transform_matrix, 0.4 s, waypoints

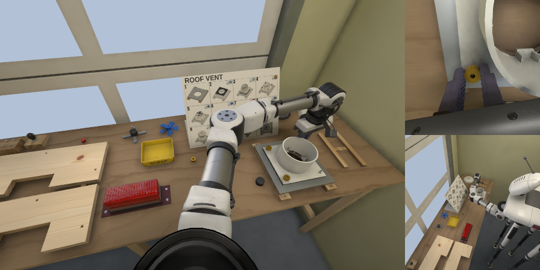R 685 -453 63, 0 0 -100, -30 95 0, 21. Base. Camera 249 -7 606, 68 -6 -73, -9 -100 0
matrix: -0.955 -0.297 0.004 0.685 -0.297 0.955 0.000 -0.453 -0.004 -0.001 -1.000 0.063; gripper: 0.021
base: 0.000 0.000 0.000

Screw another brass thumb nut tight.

matrix: -0.826 0.564 0.006 0.685 0.564 0.826 0.005 -0.452 -0.002 0.008 -1.000 0.062; gripper: 0.013
